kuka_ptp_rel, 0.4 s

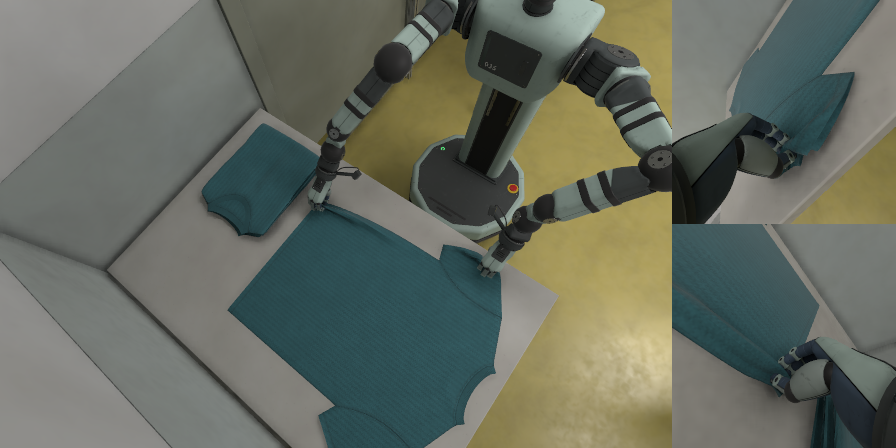R joints 106 -6 -23 74 -21 7 12, 643 -251 12, 2 1 -100, 100 1 2, 1, tips 14 37 101, 18 50 104, 3 51 104, -11 47 102. L joints 110 44 35 109 27 29 -37, 517 250 12, 0 0 -100, -100 1 0, 0, tips 14 -38 101, 18 -50 104, 3 -48 104, -10 -47 102. Torso joints 717. Base. Camera 943 200 1154, -22 -31 -93, -62 78 -11

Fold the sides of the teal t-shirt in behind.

R: PTP_REL {A1 0.90, A2 -0.25, A3 -0.07, A4 1.22, A5 -0.20, A6 0.30, A7 -0.19}
R: GRIP(0.0)
R: SET_thumb({thumb_x 0.3, thumb_y 1.4, thumb_z -1.0})
R: SET_index({index_x 0.1, index_y -1.4, index_z -0.5})
R: SET_middle({middle_x 0.3, middle_y -2.0, middle_z -0.5})
R: SET_ring({ring_x 0.0, ring_y -1.0, ring_z 0.2})
L: PTP_REL {A1 0.83, A2 0.47, A3 -0.13, A4 0.93, A5 0.49, A6 0.14, A7 0.18}
L: SET_thumb({thumb_x 0.7, thumb_y -1.6, thumb_z -0.5})
L: SET_index({index_x -0.3, index_y 2.3, index_z -1.2})
L: SET_middle({middle_x 0.6, middle_y 1.1, middle_z 0.2})
